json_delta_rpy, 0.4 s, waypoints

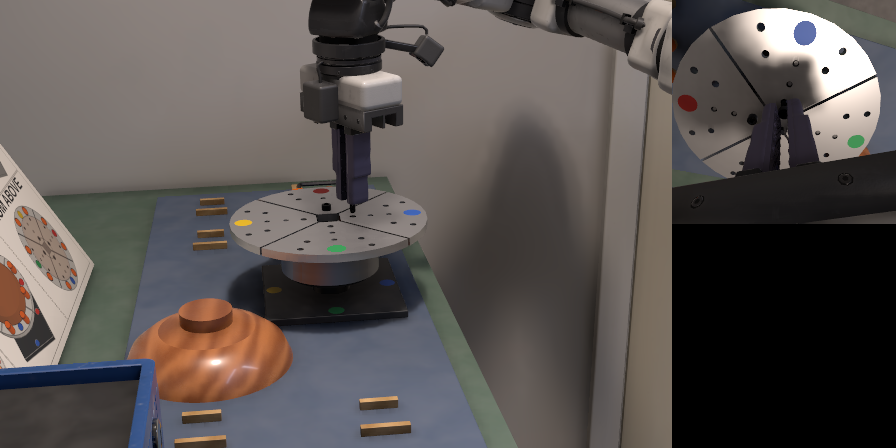R 635 -9 124, 0 1 -100, -61 79 0, 8. Camera 589 959 446, 6 -94 -35, -100 -6 -3

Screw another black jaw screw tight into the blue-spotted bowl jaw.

{"arm": {"position": {"x": -0.2, "y": 0.2, "z": -10.8}, "grip": 0.00}}
